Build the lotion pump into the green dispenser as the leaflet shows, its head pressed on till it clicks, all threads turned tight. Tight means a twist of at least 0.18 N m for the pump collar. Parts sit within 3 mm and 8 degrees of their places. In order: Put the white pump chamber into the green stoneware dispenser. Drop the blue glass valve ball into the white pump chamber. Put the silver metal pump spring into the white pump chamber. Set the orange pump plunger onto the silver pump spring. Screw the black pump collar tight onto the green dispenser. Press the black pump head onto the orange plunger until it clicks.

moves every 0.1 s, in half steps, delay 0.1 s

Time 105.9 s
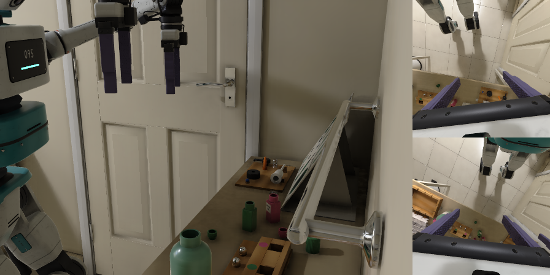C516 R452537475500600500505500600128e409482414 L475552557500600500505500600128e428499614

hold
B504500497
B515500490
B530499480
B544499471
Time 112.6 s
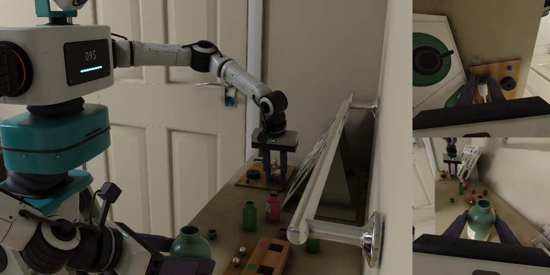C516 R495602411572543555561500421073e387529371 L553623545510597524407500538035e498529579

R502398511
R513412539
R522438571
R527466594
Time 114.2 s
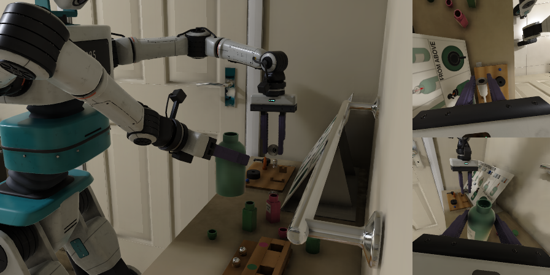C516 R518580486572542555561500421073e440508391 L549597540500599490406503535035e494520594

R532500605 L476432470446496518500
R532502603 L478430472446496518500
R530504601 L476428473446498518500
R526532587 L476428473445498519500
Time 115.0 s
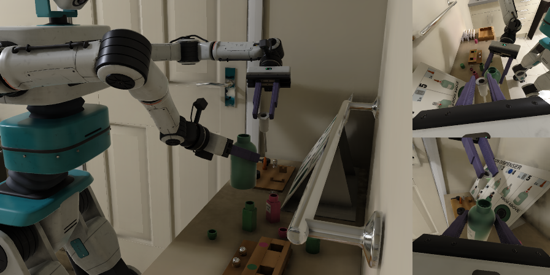C516 R528595521572542555561500421073e465518426 L539565528478558422404503529035e485528610

R499544496 L485456483448500519500
R500530497 L469456474464500513500
R502524499 L449452463481500509500
R499514498 L442468458493500504500
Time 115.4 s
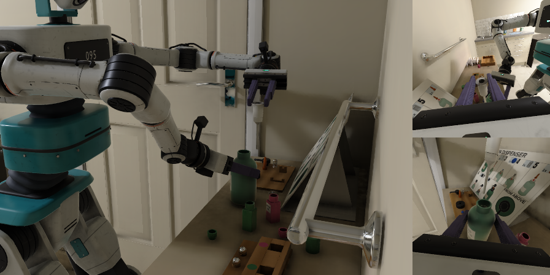C516 R529604521572542555561500421073e465528427 L533555523473528408404500528035e482534613

L449490463
L470502478
hold
hold
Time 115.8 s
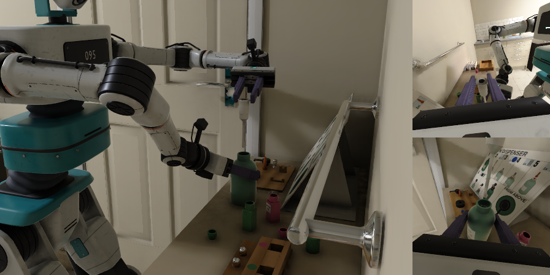C516 R528605521572542555561500421073e465529427 L524552516473526407404500528035e478534618

hold
L500526497
L500552494502500499500
L502572496
L502578499
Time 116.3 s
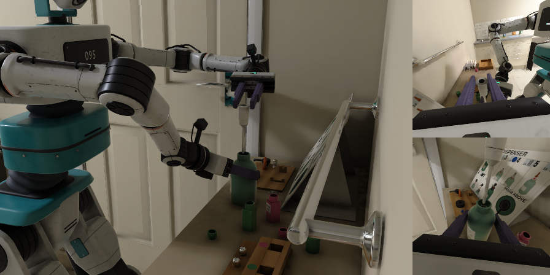C516 R528605521572542555561500421073e465529427 L524558516473526407404500528035e478536617

L500580500
L500576500e504524489
L501556502e503514492
L500536500
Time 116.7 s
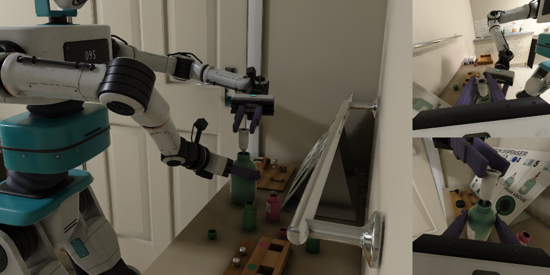C516 R528605521572542555561500421073e465529427 L524575516473526407404500528035e479542615

L500526500
L500518500
L500510500
hold
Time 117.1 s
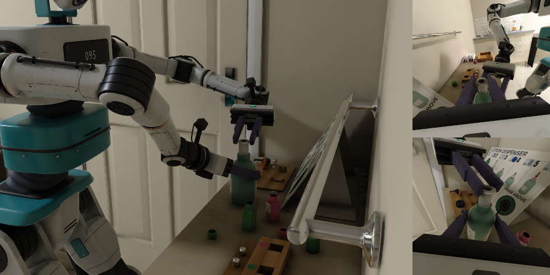C516 R528605521572542555561500421073e465529427 L524581516473526407404500528035e479544614

hold
hold
L500518500
L500534500
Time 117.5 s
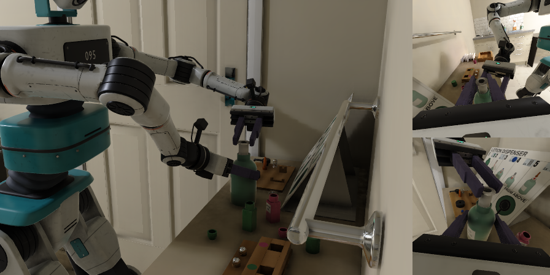C516 R528605521572542555561500421073e465529427 L525582516473526407404500528035e479544614

L500534500
L500524500
hold
hold
